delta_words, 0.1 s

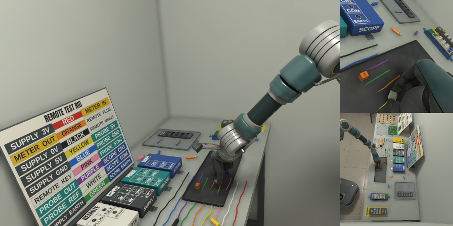R 114 523 808, -7 100 0, -6 -1 100, 4, tips 16 33 124, 16 59 125, 7 44 66, -10 41 59, -21 41 53. Base. Camera 561, -3 32 95, 100 10 0

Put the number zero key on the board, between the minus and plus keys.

R down 1 away 1 tipaway 1 tipright 15 close 4t501506498i501493498m500500500r499501500l500499500 B500500500
